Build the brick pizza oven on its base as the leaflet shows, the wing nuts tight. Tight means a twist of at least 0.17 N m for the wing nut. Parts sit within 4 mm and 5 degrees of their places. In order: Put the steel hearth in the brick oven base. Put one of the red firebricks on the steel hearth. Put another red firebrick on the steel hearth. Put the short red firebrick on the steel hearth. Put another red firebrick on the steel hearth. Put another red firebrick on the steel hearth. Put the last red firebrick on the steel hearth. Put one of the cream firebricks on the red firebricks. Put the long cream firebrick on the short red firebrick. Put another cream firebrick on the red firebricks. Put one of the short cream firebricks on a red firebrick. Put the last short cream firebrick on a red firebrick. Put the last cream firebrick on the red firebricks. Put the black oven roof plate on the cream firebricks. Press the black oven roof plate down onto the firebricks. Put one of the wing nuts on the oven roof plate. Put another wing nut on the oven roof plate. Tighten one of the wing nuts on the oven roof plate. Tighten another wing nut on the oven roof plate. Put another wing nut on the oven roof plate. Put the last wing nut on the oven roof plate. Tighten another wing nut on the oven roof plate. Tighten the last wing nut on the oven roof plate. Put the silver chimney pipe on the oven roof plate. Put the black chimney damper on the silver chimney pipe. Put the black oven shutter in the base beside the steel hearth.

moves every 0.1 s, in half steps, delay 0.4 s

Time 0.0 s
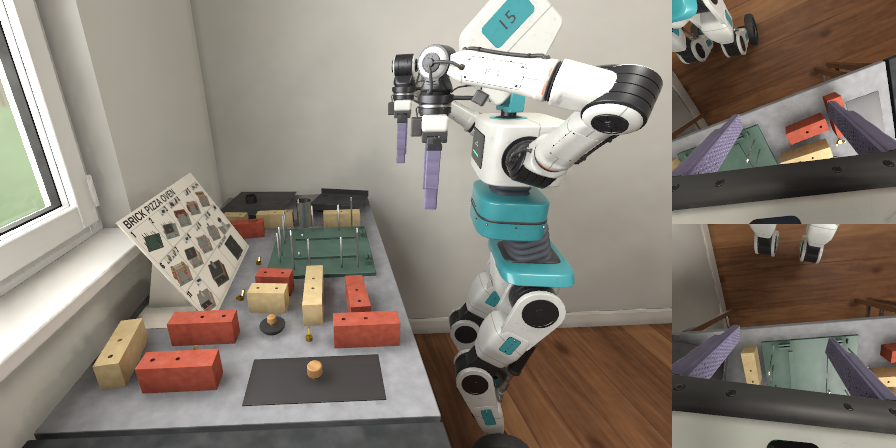C522 R550561536500600500480500402128e578513603 L548563438500600500480500402128e610512398

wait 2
L498502499502498501500
L494504498506498502500
L492506497510496502500
L488510496514494505500
L484512498517494507500
L482516502520494507500e504542481
L477518505523494506500
L470520511525494506500
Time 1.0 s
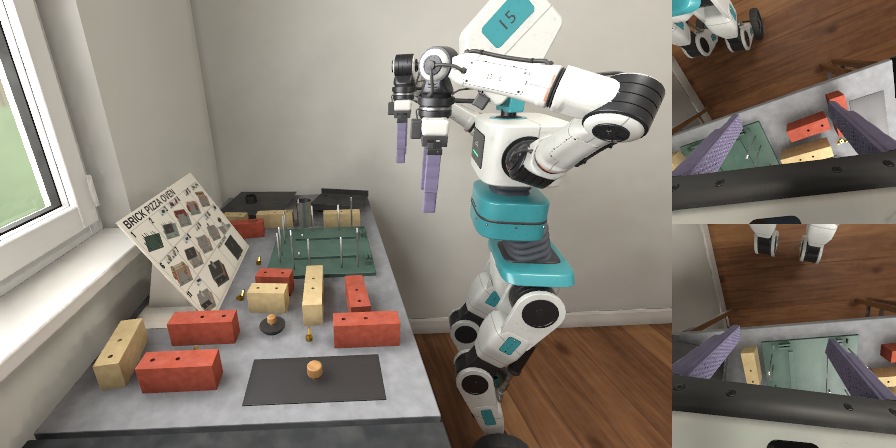C522 R550561536500600500480500402128e578513603 L547564438498600506482505402128e610515396

L466522517527496507500e485566480
L462524527529498508500e475574483
L457522540530500506500e468576487
L453520553530502506500e455572495
L451516566527506507500e444566502
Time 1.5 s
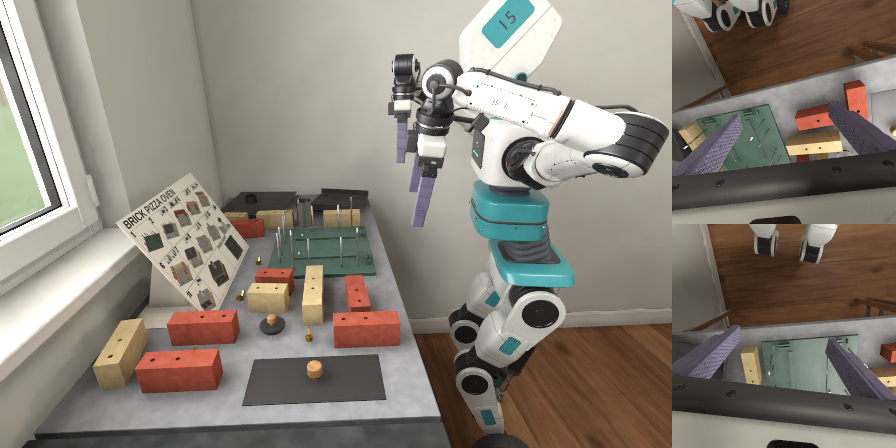C522 R550561536500600500480500402128e578514603 L540569439491596527487526404128e610528391

L449510579524510507500e435562513
Re500500500 L450504592523514506500e426552521
L455500598518516505500e420540530
L463498601511518505500e417524537
L472508595503520500500e417512544
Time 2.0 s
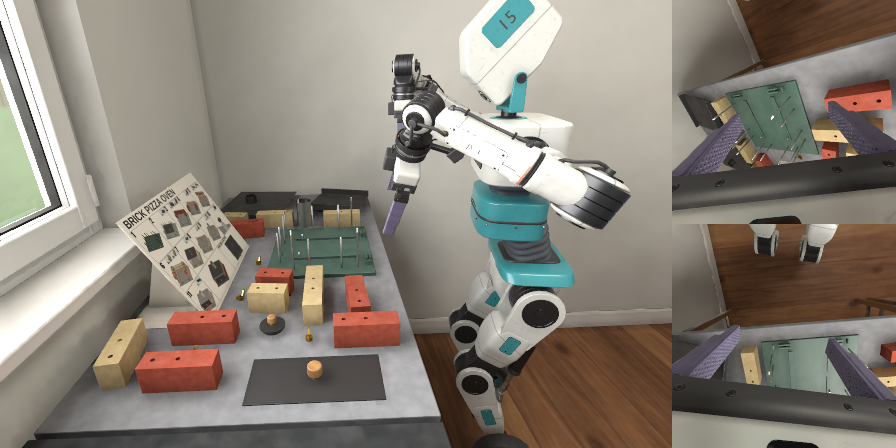C522 R550561536500600500479500402128e578514603 L528574453487584552482550415128e599548388

L480514587493522495500e418494550
L489520575486522492500e422480555
L491520565479520495500e427470559
Re500500500 L492518556473518496500e437460561
L492514546471514499500e443454563
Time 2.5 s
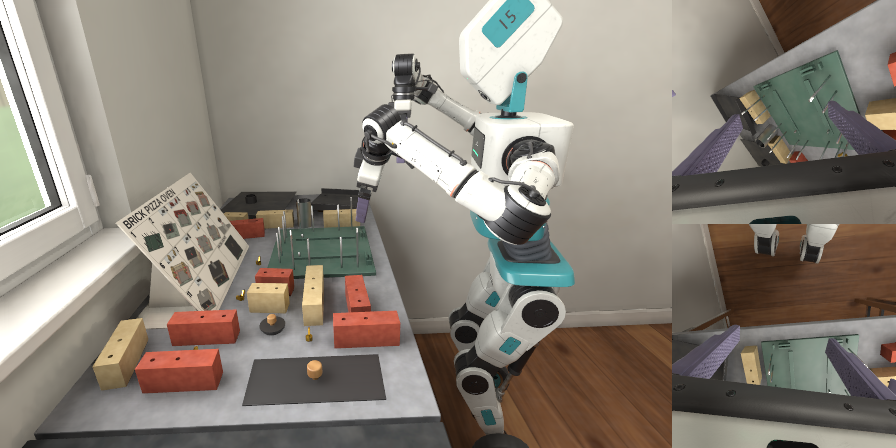C522 R550561536500600500480500402128e578513603 L517575480496578562467558425128e576558398

L490508535469512502500e455448561
L491504523468510504500e467440557
L488500514467506506500e474444555
L485494507470504508500e481444551
L486490502471504509500e490444545
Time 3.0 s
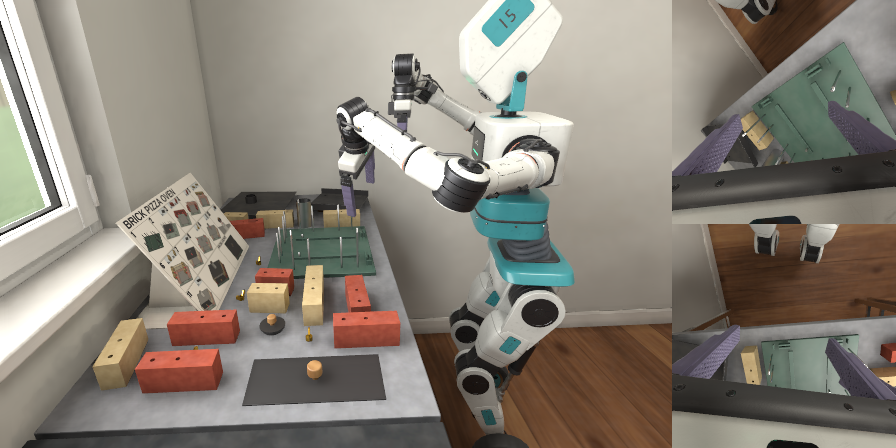C522 R550561536500600500479500402128e578513603 L515580496510590542456541421128e557549415

L485488497474502509500e494454540
L486486495479500509500e497462532
L489490495483498507500e500470524
L492490494487498505500e501476520
L495492497492500504500e500488510
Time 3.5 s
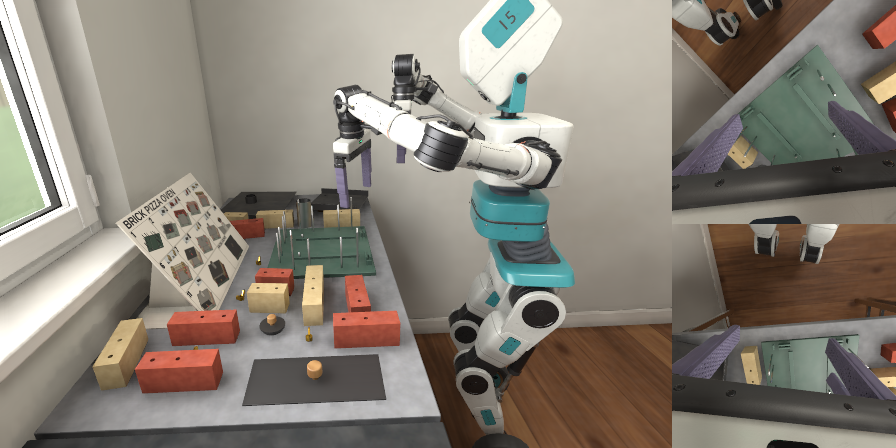C522 R550561536500600500479500402128e578514603 L511579498505599513449514415128e550533430

Le500494503
hold
hold
hold
B504500500
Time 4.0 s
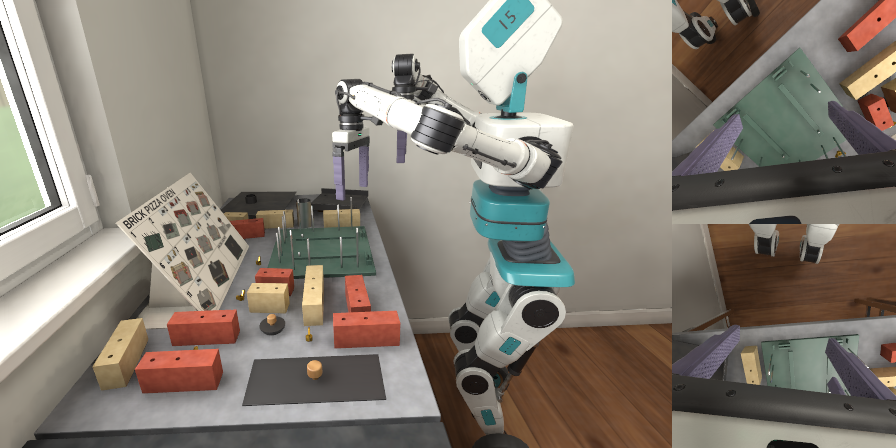C522 R550561536500600500480500402128e578513603 L509576497500600500450500414128e550526436

B513500500
L497502500 B526500500
B539500500
B549500500
B556500500
B560500501
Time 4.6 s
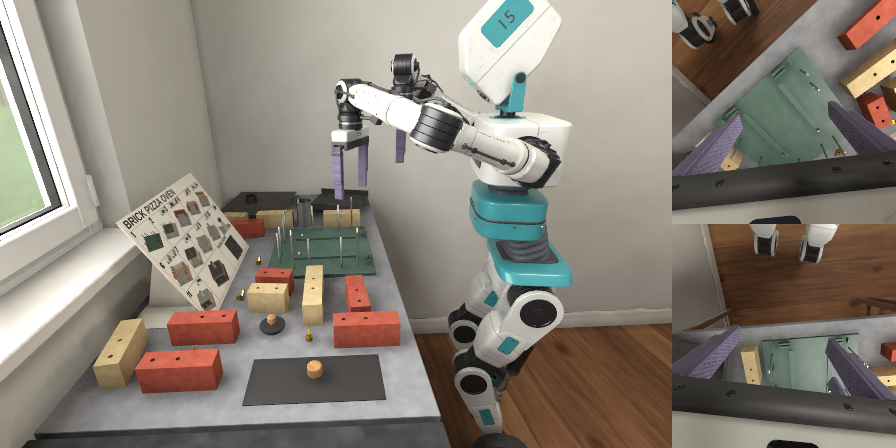C522 R548561536500600500480500402128e576513603 L507576497499600500450500414128e547525437

B562500501
B560500500
B555500500
B547500500
B537500500
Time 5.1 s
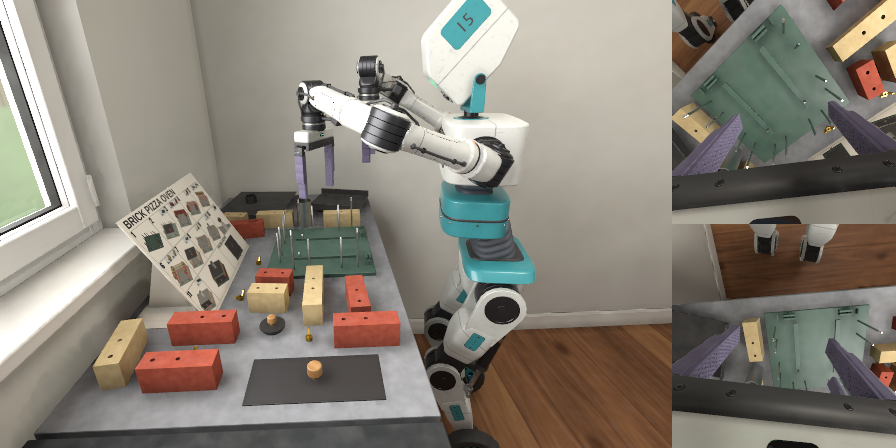C522 R521561542500600500480500402128e549513609 L480576503500600500450500414128e521525442

B525500500
B513500500
B503500496
B497500485
B495500469
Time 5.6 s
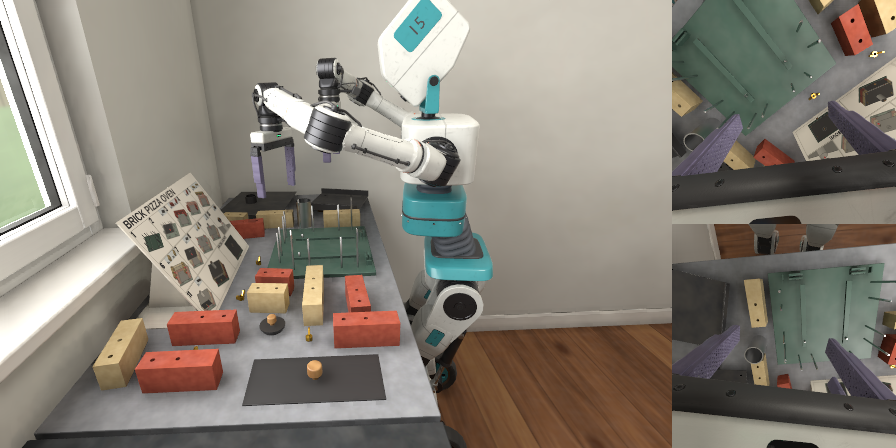C522 R492561548500600500480500402128e521513615 L452577509500600500450500414128e493526448

R500500503 B494500455
L499500504 B493500444
R500500503 B492501436
B492501431
L500500500 B492501431
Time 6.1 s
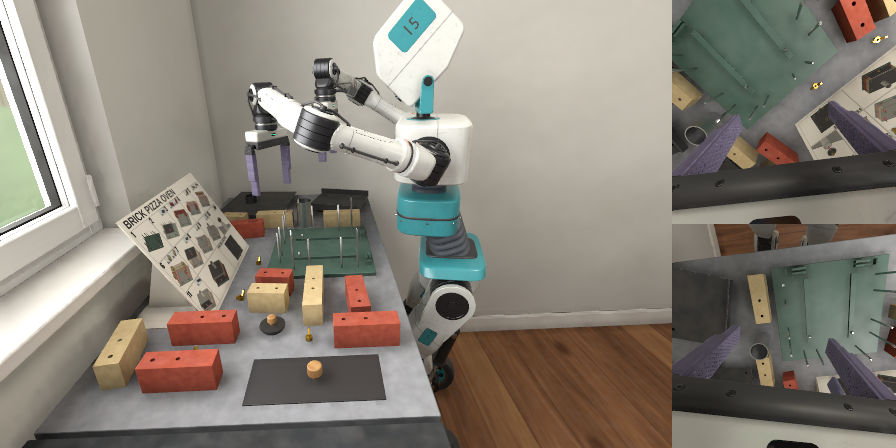C522 R492561552500600500475500403128e523513618 L449576515500600500446500416128e487526453

B492501434
B493500440
B494500449
B495500462
R498500499 B497500477
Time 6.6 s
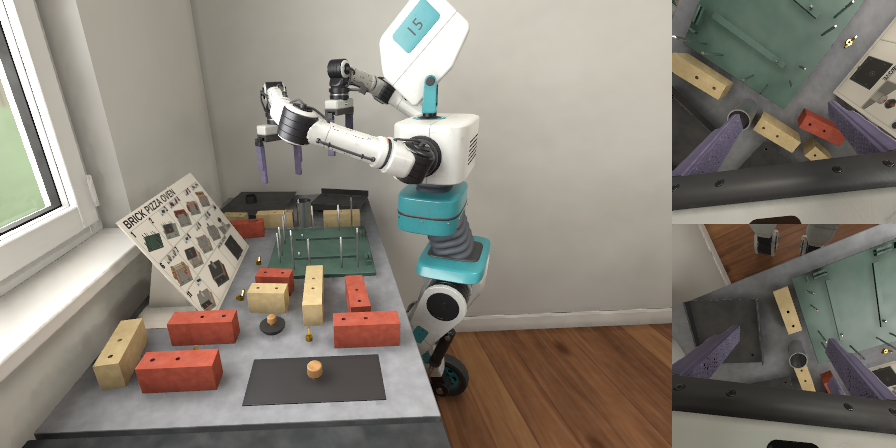C522 R503561573500600500452500412128e550513629 L453576547500600500427500432128e474525477

L498500496
R497500498
hold
hold
hold
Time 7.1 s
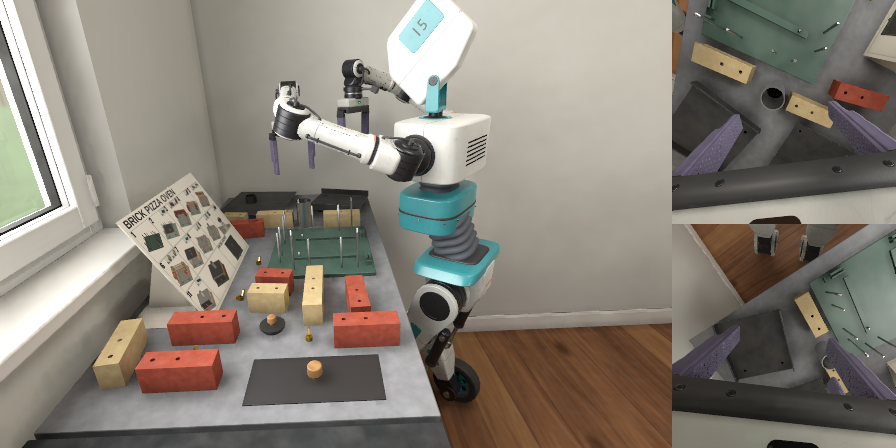C522 R514561585500600500438499422128e570514632 L460576568500600500416500445128e469525495

R498504506500508500460
R498510513500518500460
R496520527500532500460
R495528538500548500460
R494534547500562500460
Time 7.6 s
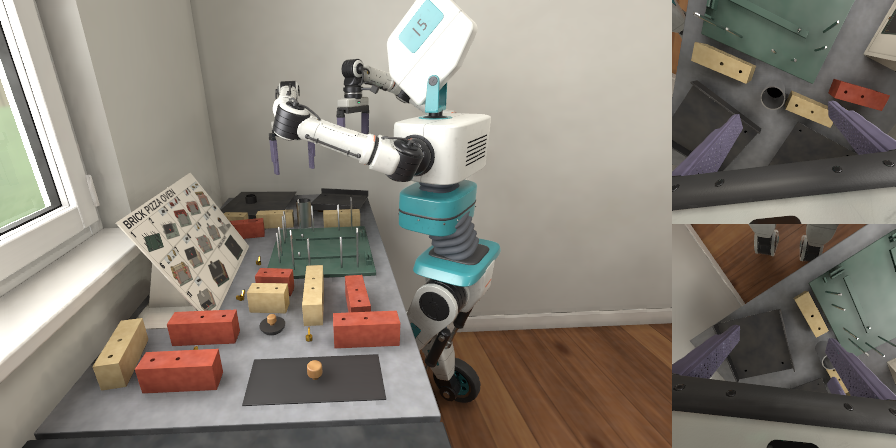C522 R514561585500600500438500422128e569513632 L460576568500600500416500445128e469526495

R492540553500570500460
R491542557500572500460
R490542559500574500460e522506521
R491540557500574500467
R492540556500574500500 L502500501500500500460
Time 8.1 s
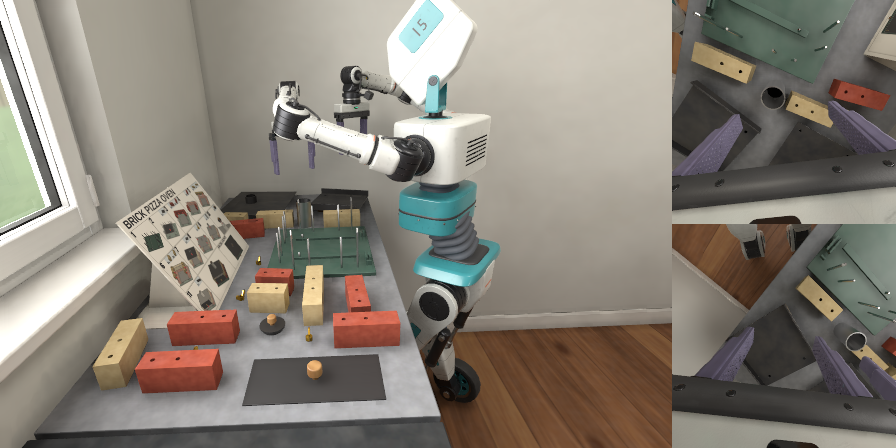C522 R513567593500600500414500450088e572515636 L460576568500600500416500445128e469526495

R491542557500574500500 L507508507500494500460
R490540559502574501500 L516518516500488500460
R491540557502572501500 L531532529500478500500
R492542556500572500500 L548546543500468500500
R491542557500574500500e510508510 L560560554500460500460
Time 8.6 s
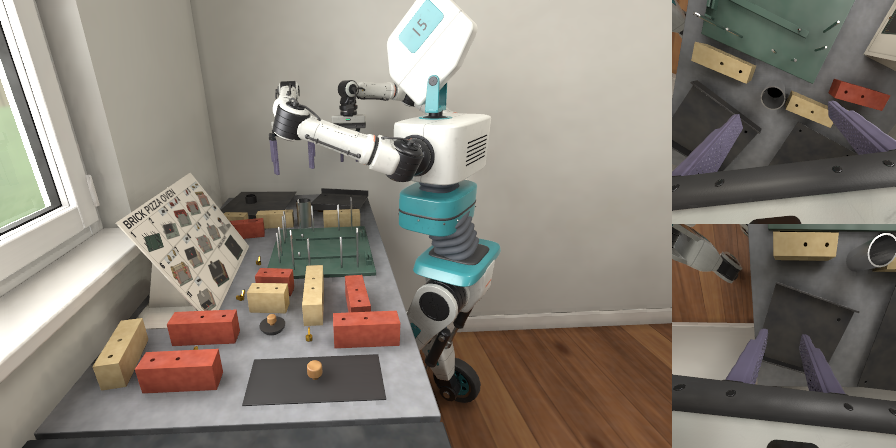C522 R510579609500600500402500518048e577518642 L460576568500600500416500445128e469526495

R491542557502574501500 L568570563500456500460
R491540557502574501500 L572572565501452498460e511512564
R491542557500574500500 L568572563501452498460e515512565
R491542557500572500500 L558566553501460498500
R491542555502570501500 L545556544503468500460
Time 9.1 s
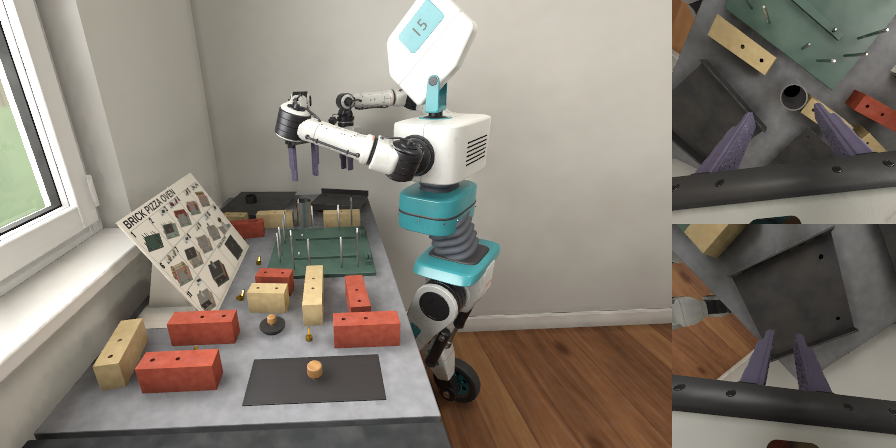C522 R508590625500600500437501578029e580522645 L470587577499600500432500426088e470528503

R492540546502560501500 L529540528502480501480
R495536535502546501500 L517526514502490501500
R497530522502530501500 L505514506
R496520512500518500500 L500504500501498498500
hold
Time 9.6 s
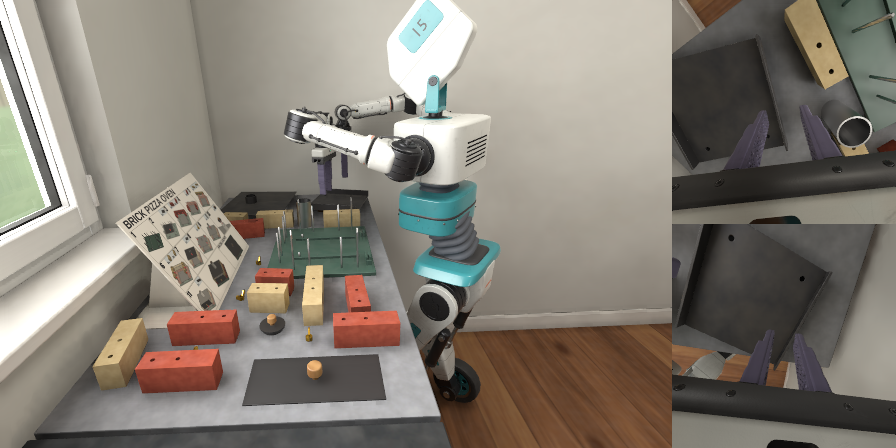C522 R505602640500600500503500600029e580527647 L487605593500600500467500406038e473532520

R500502500
hold
R500500500
R500502500 L500502500
R502510501 L502510501
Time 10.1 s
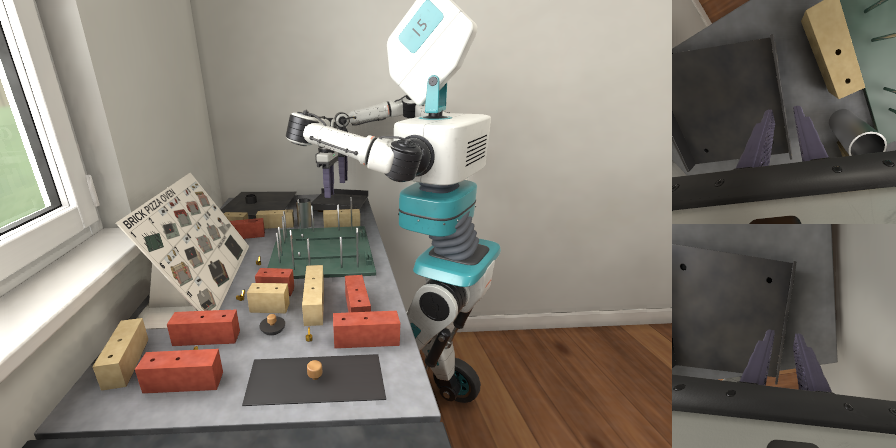C522 R504609646500600499529500596029e578530648 L489609595500600500472500404030e474534522

R503522500502500501500 L502520501
R503536500 L502536501
R502544501 L503546500
R500546500 L503544500
R500540500 L502538501
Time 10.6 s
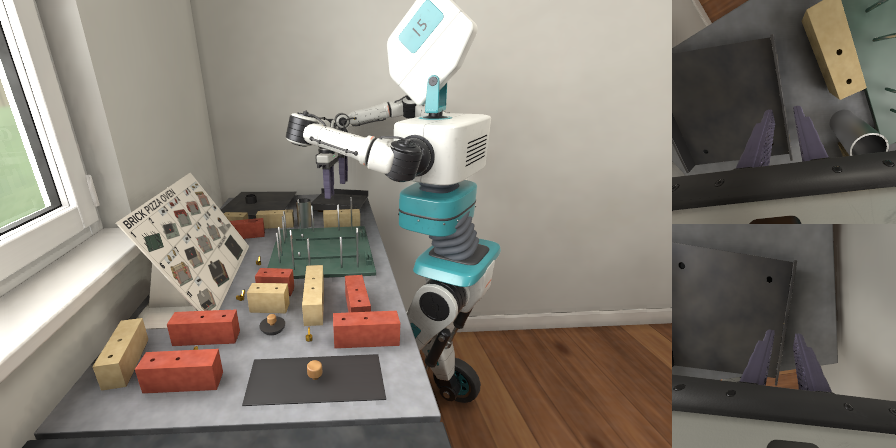C522 R504610646500600500529500596029e579531648 L489610595500600500472500404030e474534522

R500526500 L500526500e501506506
R500512500 L500514500
R500504500
hold
L498500499
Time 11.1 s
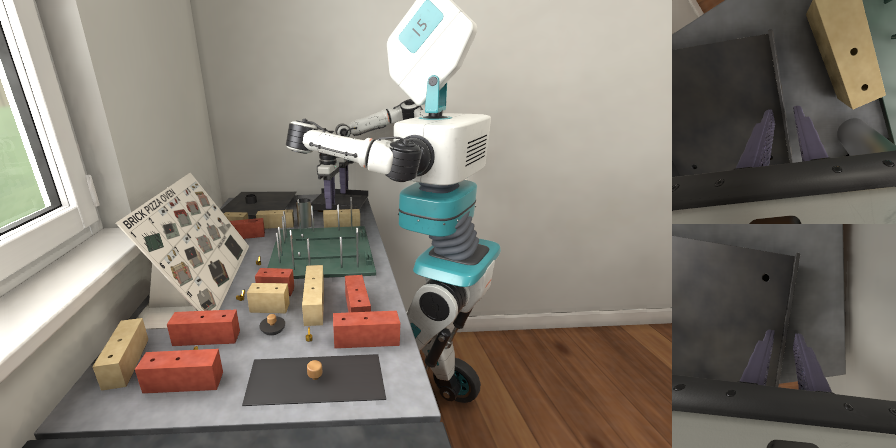C522 R505621646500600500529500596029e578535649 L490621595500600500472500404030e473540523

R500500500500500500471 L498500499500502500470
L500500500
hold
hold
hold
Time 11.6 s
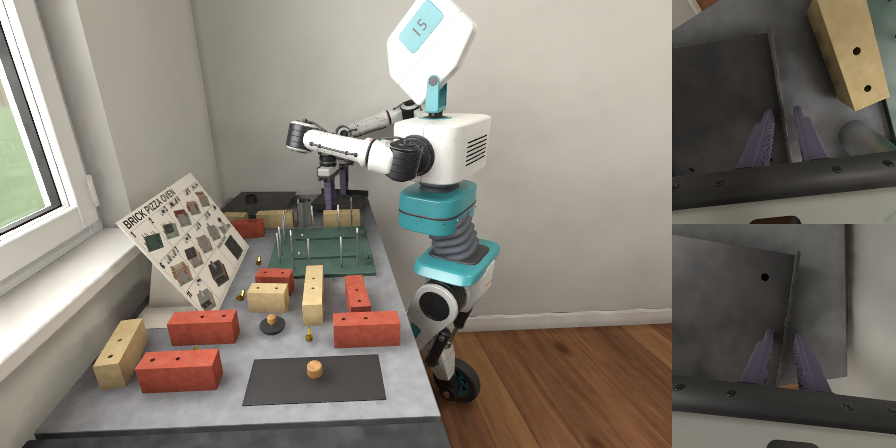C522 R505622646500600500529500596029e578536649 L490622595500600500471500404030e473540523

hold
hold
hold
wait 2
R501490498 L501492498
R503480495500502500500 L501480496
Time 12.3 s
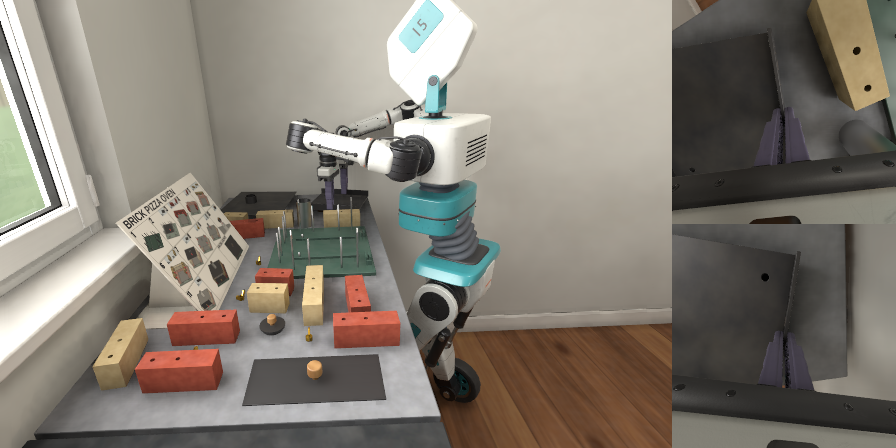C522 R505622646500600500529500596005e578536649 L490622595500600500471500404005e473540523

R509458484500504500500e508468496 L502458487500504500500
R513436475502504501500 L505436476502506501500
R519416459502508501500 L508418464500508503500
R527414448500510500500 L510414455500512500500
R530414443500512500500 L510416451500512500500
R533420440500512500500 L512420448500512500500e497460452
R532422437500512500500 L511424446500514500500e499462450
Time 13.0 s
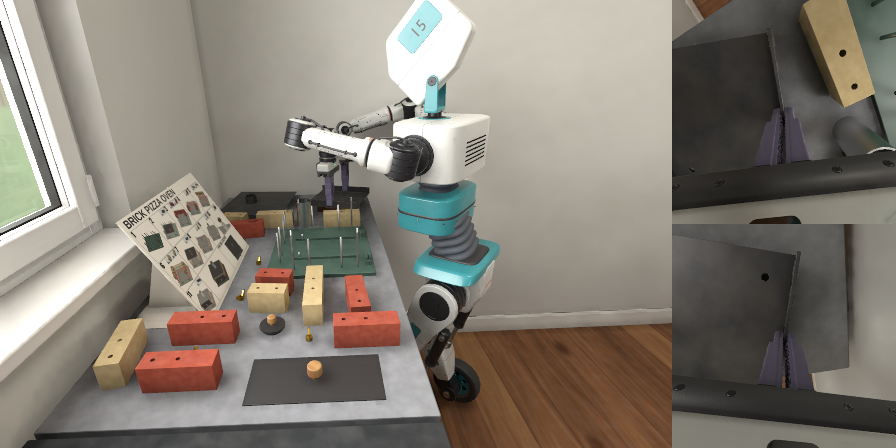C522 R506616643500600500531500595005e580531649 L490616592500600500469500405005e472537520

R535428434500514500500 L512430445500514500500e499470450
R536442428500514500500 L513444440500516500500e496480446
R539460420500516500500 L515460434500516500500e496488443
R544478413500516500500 L516480428500518500500e495496438
R545490409500518500500 L517492427498518499500e495504438
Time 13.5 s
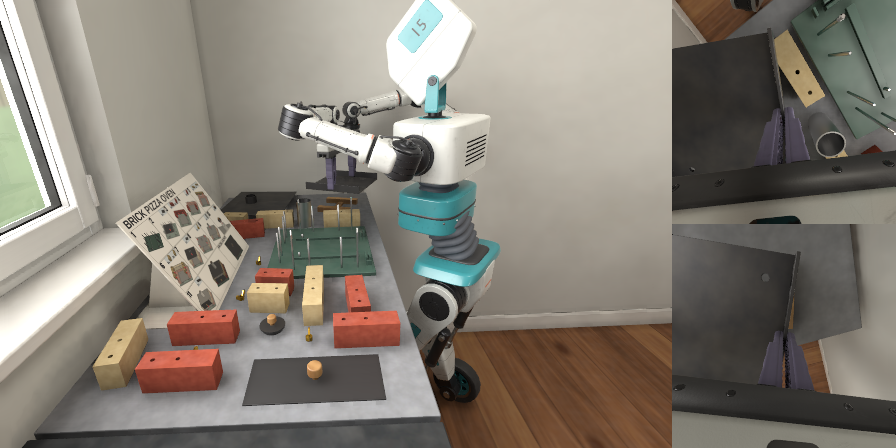C522 R514596627499600500542500591005e587518647 L492595579500600500458500409005e471527507

R542498417500516497500 L516498433498518499500e496508443
R535500429498514499500 L512500445498516499500e497508452
R525498451500510500500 L509498463498512499500e500504468
R516496470500506500500 L507496476
R508494486 L504494488
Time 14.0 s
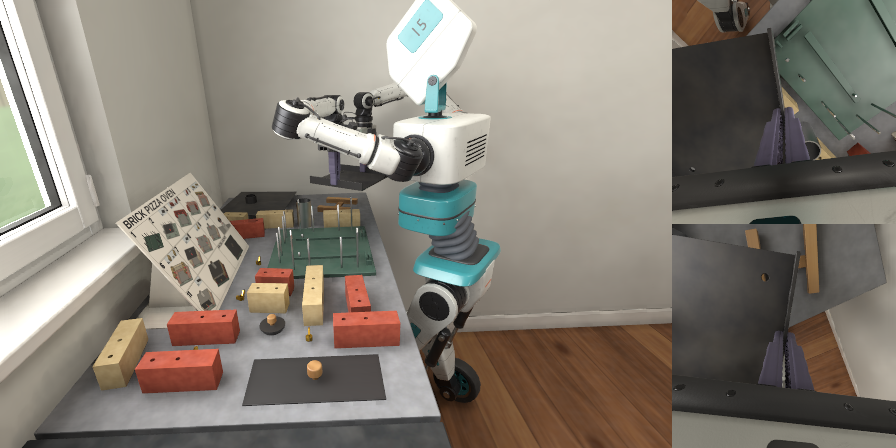C522 R525588605499600500555500583005e590509643 L496588561500600500445500417005e470525491

L501494496500502500500
hold
hold
B500500501
B500500508
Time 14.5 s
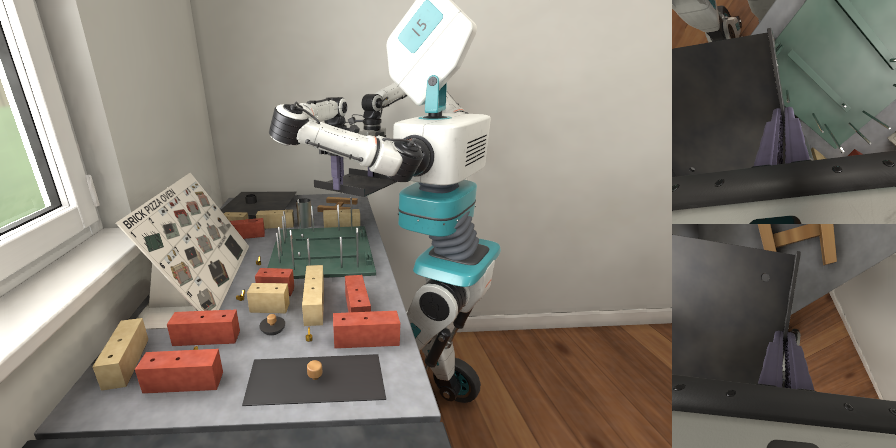C522 R531590593500600500562500578005e589505639 L498589552500600500438500422005e469526482

B499500520
B497500535
R500492497 L501494496 B496500548
B496500558
B495500565
B495500570
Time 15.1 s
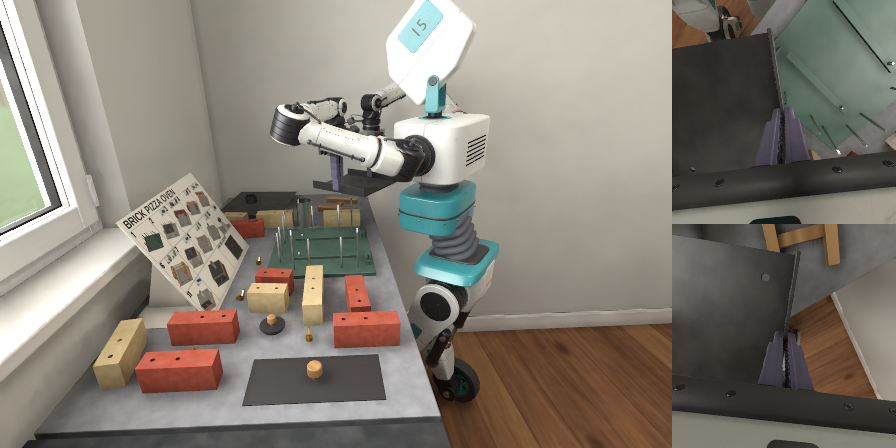C522 R530590592500600500560500580005e586505639 L498589549500600500440500420005e471526479

L502492497499500502500 B495499572
B495499570
B495500565
R502492501500500500500 B496500557
B496500547
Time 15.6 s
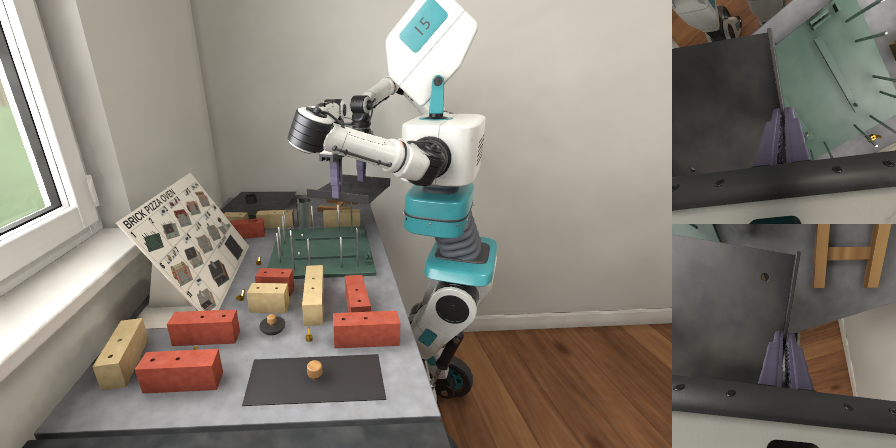C522 R519590575500600500540500592005e563505634 L498590526500600500460500409005e487527452

L500492503 B497500535
B499500521
B502500509
R500494503 L500494503 B512500514
B528501530
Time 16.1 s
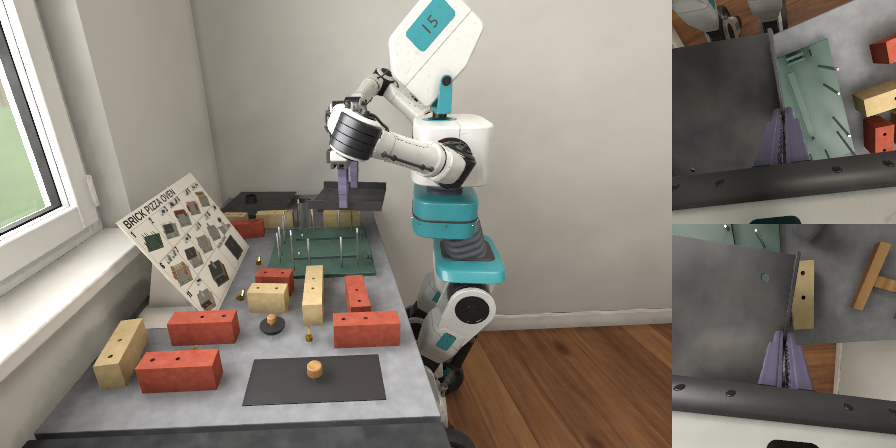C522 R512590556500600500517500598005e542505623 L503589504500600500483500402005e510526429

B541502545
L493496495 B545502549
B540501544
B526500529
B509500511
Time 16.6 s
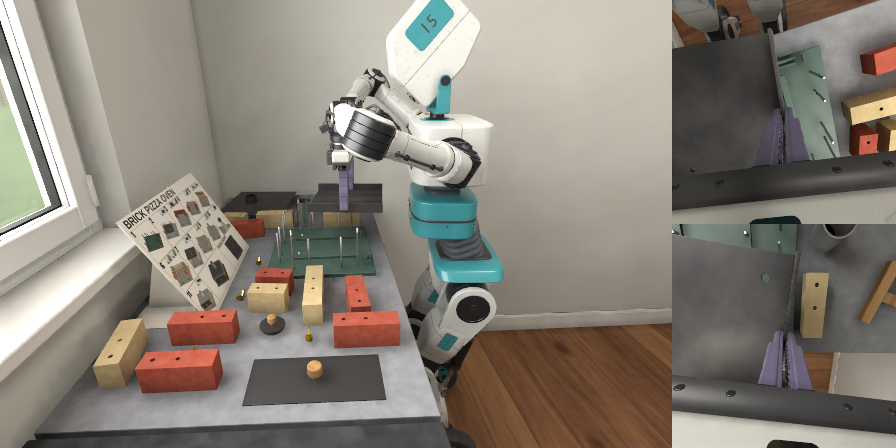C522 R506589551499600500510500600005e529505620 L501589498500600500490500400005e513526424

L508490503499502502500
R508490503
hold
hold
hold
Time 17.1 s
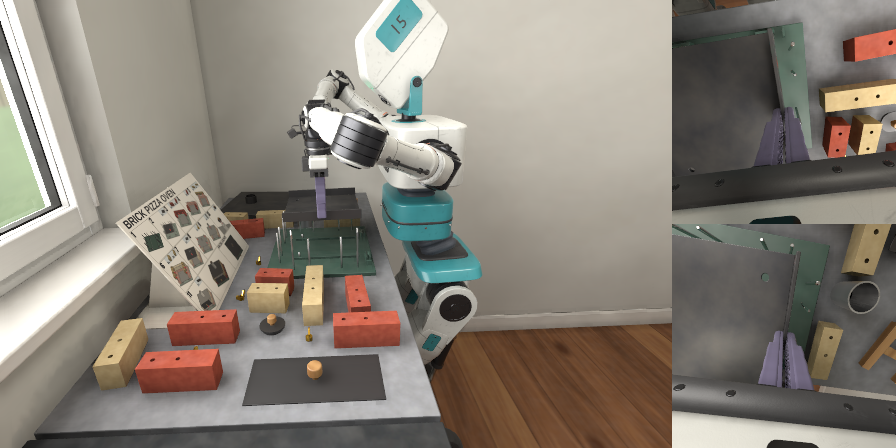C522 R485590540500600500496500600005e500505612 L487590486501600500504500400005e510526415

hold
hold
hold
R502500501 L502500501
R502510501 L502512501
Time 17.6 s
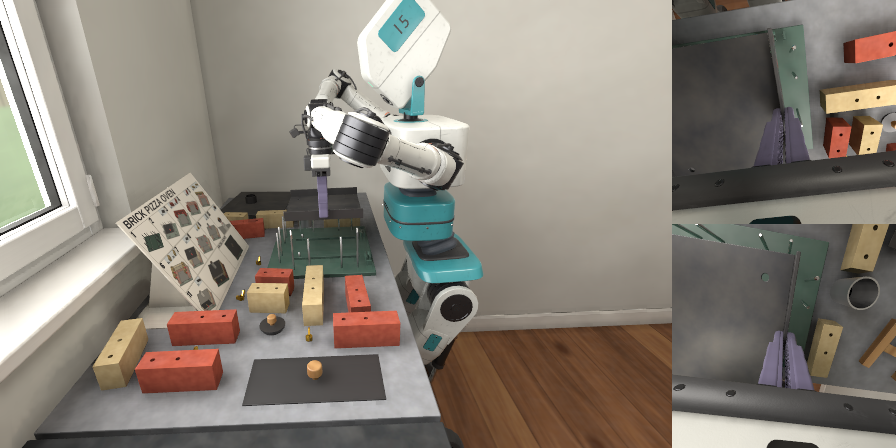C522 R486590540500600500497500600005e501505612 L488589487500600500503500400005e510526415

R502528501 L502528501
R502542501 L500542500
R502556504 L500556503
R502564504 L500564503500502500500
R503558502501500498500 L502560501
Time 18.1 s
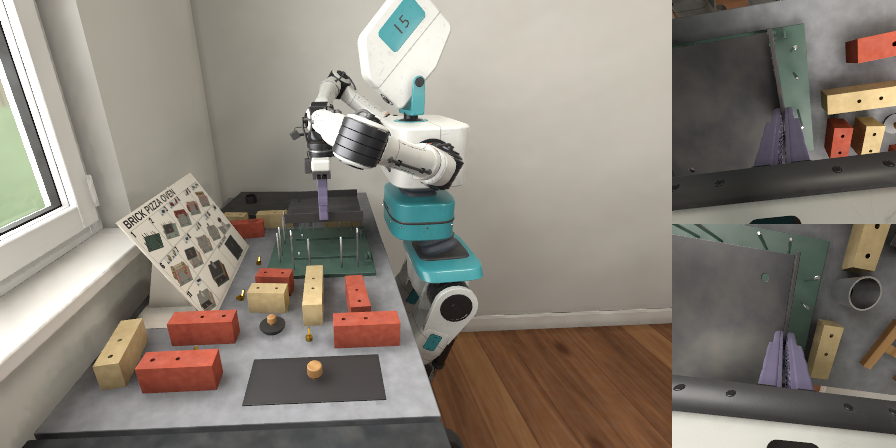C522 R486592540500600500497500600005e500506612 L488592487500600500503500400005e510527415

R502546501 L500548500e492520501
R502530501500500500500 L500530500499502502500e494512501
R503516502 L502514501e496504502
R503502502 L502502501e498498503
Le500496500
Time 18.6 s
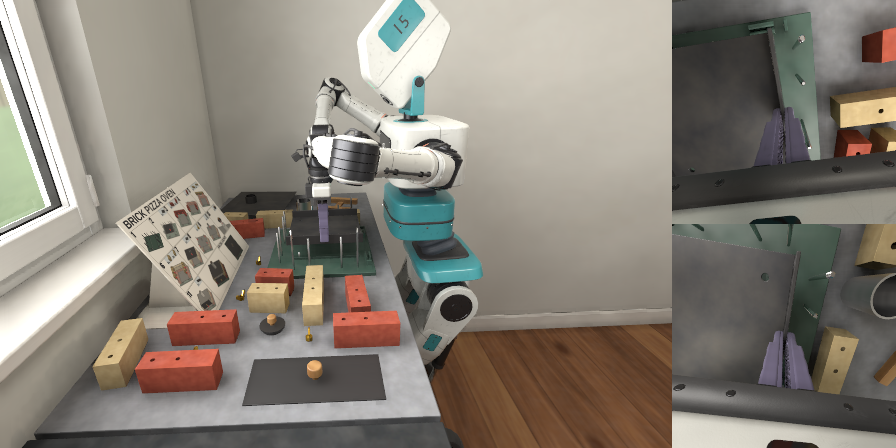C522 R486610541500600500497500600005e495512610 L488610488500600500503500400005e507535415

hold
hold
hold
hold
R503492500 L503492500
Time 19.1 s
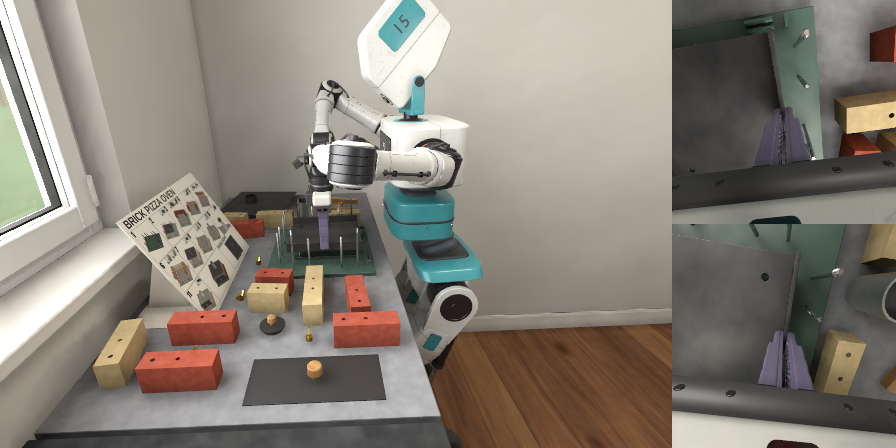C522 R486614541500600500498500600005e493514608 L487614488500600500502500400005e506537416

R504492501
L503492500
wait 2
R502494501 L501494498
R502498501 L502498501
R502502501 L502502501
R502504501 L502504501
R502502501 L502504501
R502502501 L503502500
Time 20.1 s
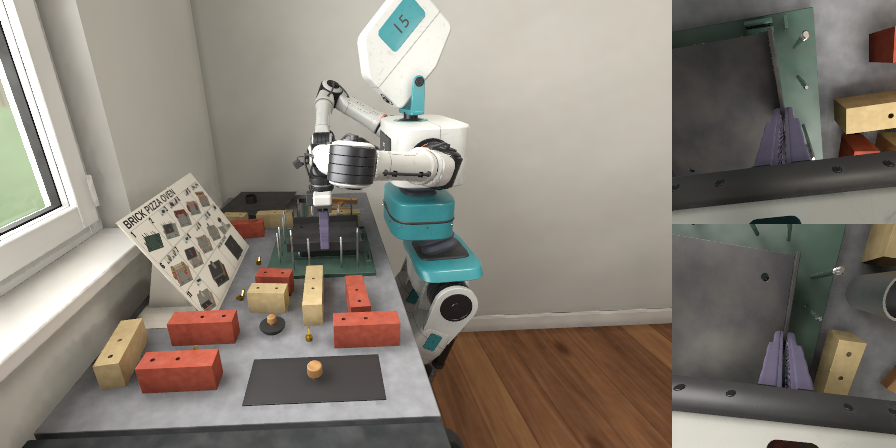C522 R487615541500600500498500600005e493514608 L488614488500600500502500400005e506537415

R502502501 L501502498
R502504501 L500504500
R502504501 L502504501
R502502501 L503502500
R502498501 L503500500
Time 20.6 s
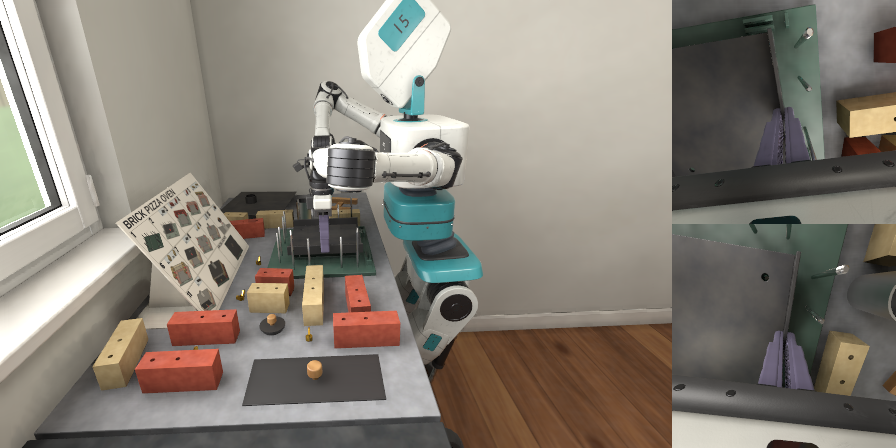C522 R487617541500600500497500600005e492515608 L488617488500600500502500400005e505539416

R502496501
hold
hold
hold
R502496501 L500496500
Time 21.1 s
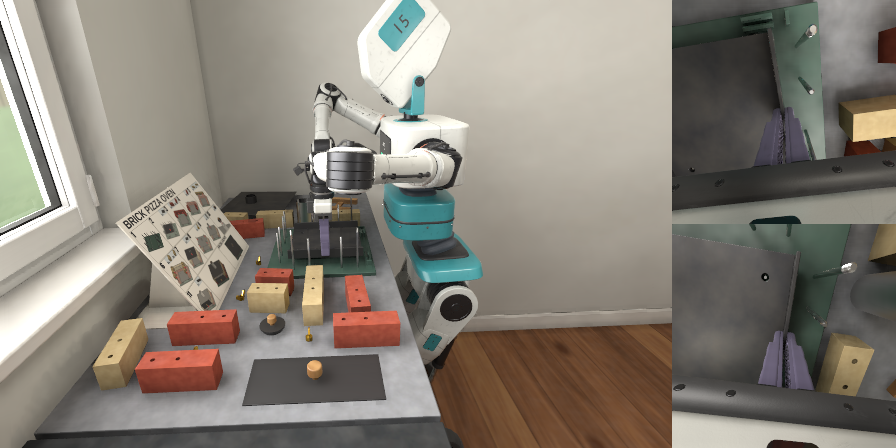C522 R487620541500600500497500600005e491516607 L488620488500600500502500400005e505540416

R502500501 L500500500
R502504501 L501504498
R503506500 L501506498
R502504501 L503506500
R502508501502500501517 L500508500500500500517
hold
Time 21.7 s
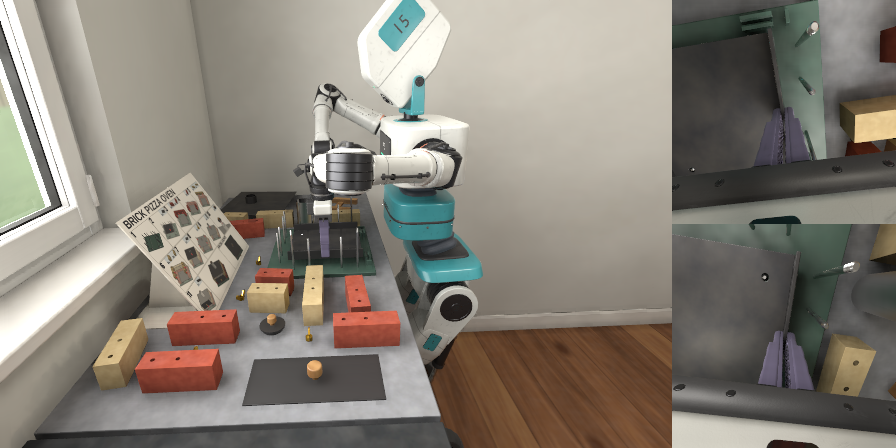C522 R486621541500600500498500600005e491517607 L488621488500600500502500400005e505541416

hold
hold
hold
hold
hold
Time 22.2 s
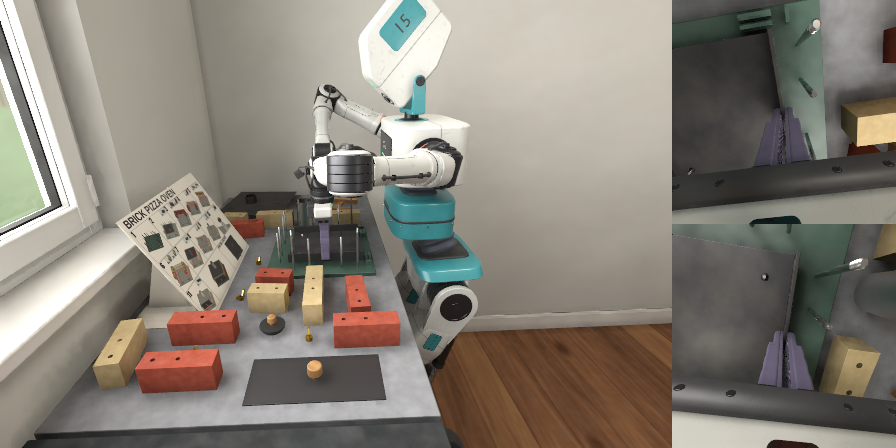C522 R487623541499600500498500600015e490518606 L488623488500600500502500400005e504542416

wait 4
R497500500e503494500
hold
hold
hold
R500486500 L500488500e503486500
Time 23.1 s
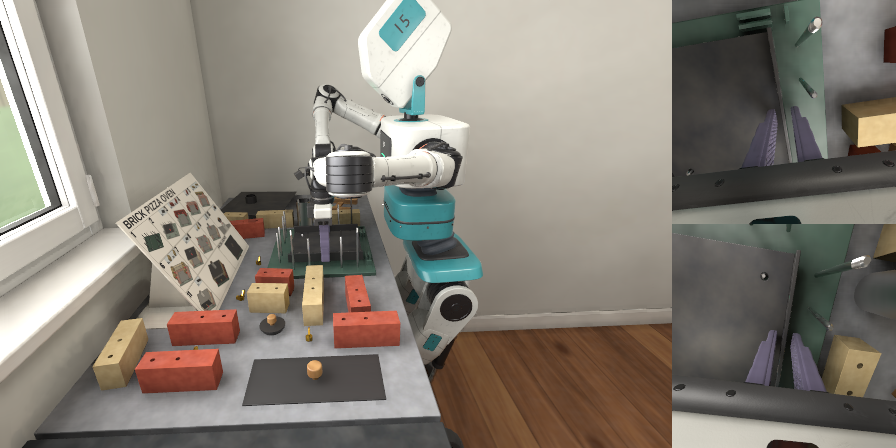C522 R487624541499600501498499600022e490518606 L488623488500600500502500400022e504542416

R500470500 L500472500500500500529
R499448504 L502448501
R496430512 L502430497
R488418528 L505422486
R478418545 L508422471
